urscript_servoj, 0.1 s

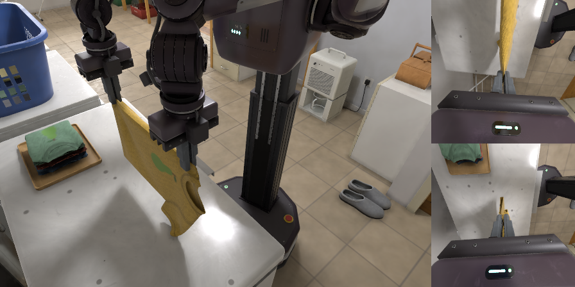R joints 132 37 -124 107 -75 29 79, 469 -186 279, 0 0 -100, -97 26 0, 4. L joints 124 17 -122 83 -73 34 47, 544 101 278, 0 0 -100, -97 26 0, 4. Torso joints 801. Base. Camera 837 362 665, -62 -42 -66, -56 83 0
servoj([2.3113, 0.6459, -2.1632, 1.8740, -1.3010, 0.5069, 1.3823]) # right
rq_move(246) # right
servoj([2.1671, 0.2944, -2.1275, 1.4545, -1.2755, 0.5992, 0.8289]) # left
rq_move(246) # left
set_torso([0.801])
set_base([0.000, 0.000, 0.0000])

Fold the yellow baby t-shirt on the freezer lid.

servoj([2.3320, 0.6400, -2.1574, 1.8569, -1.3244, 0.5345, 1.3640]) # right
rq_move(255) # right
servoj([2.2022, 0.2746, -2.1527, 1.4372, -1.2694, 0.6440, 0.8210]) # left
rq_move(255) # left
set_torso([0.800])
set_base([0.000, 0.000, -0.0001])
